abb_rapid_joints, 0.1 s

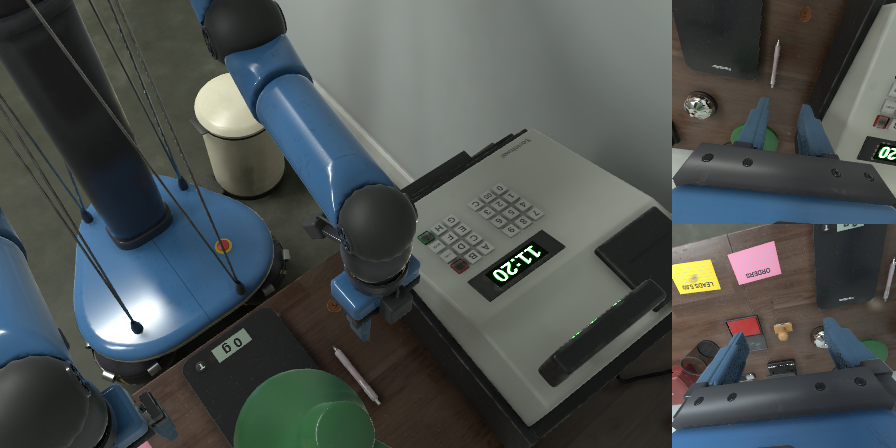R joints 0 49 65 0 -114 0, 683 -216 1144, 0 0 -100, 0 100 0, 94. L joints -10 50 50 -1 -97 10, 709 109 1079, 7 0 -100, 0 100 0, 38. Torso joints 818. Camera 903 -110 1838, -38 30 -87, 62 79 0
T_ROB_R: MoveAbsJ [0.0,49.0,65.2,-0.1,-114.1,-0.1], vmax, fine, tool0;
T_ROB_R: g_MoveTo 94.0;
T_ROB_L: MoveAbsJ [-9.9,50.4,50.2,-0.8,-96.7,9.8], vmax, fine, tool0;
T_ROB_L: g_MoveTo 37.7;
Set_torso [817.8];

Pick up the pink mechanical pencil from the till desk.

T_ROB_R: MoveAbsJ [-0.1,48.9,65.3,0.0,-114.2,0.0], vmax, fine, tool0;
T_ROB_L: MoveAbsJ [-11.8,50.6,45.2,-1.3,-89.4,11.3], vmax, fine, tool0;
